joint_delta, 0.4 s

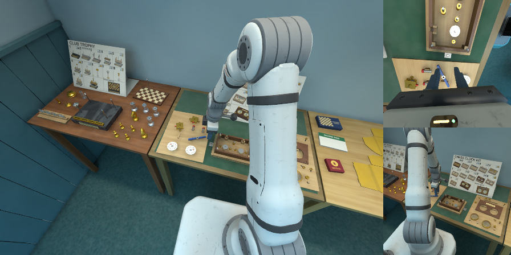R joints -21 34 117 8 29 -84, 488 182 89, -3 6 -100, -99 -14 2, 34. Torso joints 520. Base. Camera -3 166 764, 60 13 -79, 21 -98 0

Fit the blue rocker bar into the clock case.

R447563439532496346499
